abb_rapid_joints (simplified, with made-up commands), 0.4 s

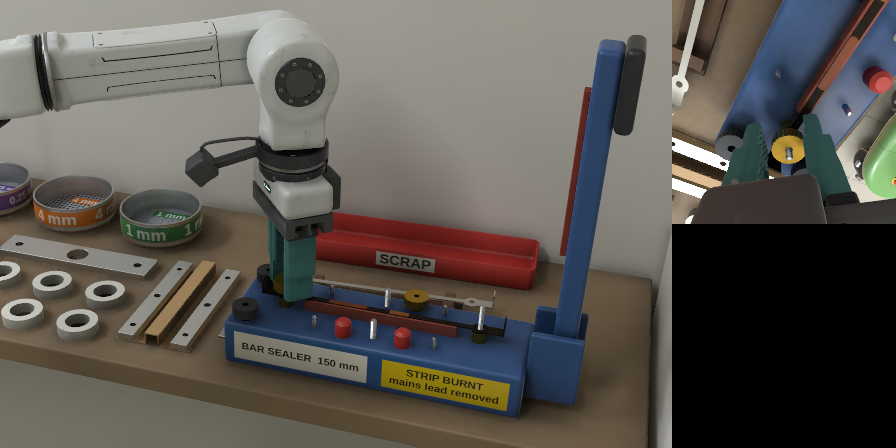R joints -10 81 85 82 -80 -94 -10, 778 -296 79, 0 0 -100, -87 -49 0, 30. Torso joints 305. Camera -92 -416 618, 88 8 -48, 10 -99 3
MoveAbsJ [-9.5,80.7,84.9,81.6,-79.9,-93.8,-10.3], v10, fine, tool0;
g_MoveTo 30.2;
Set_torso [304.8];

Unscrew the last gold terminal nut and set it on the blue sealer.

MoveAbsJ [-9.8,82.9,87.7,82.9,-82.5,-91.5,42.2], v30, fine, tool0;
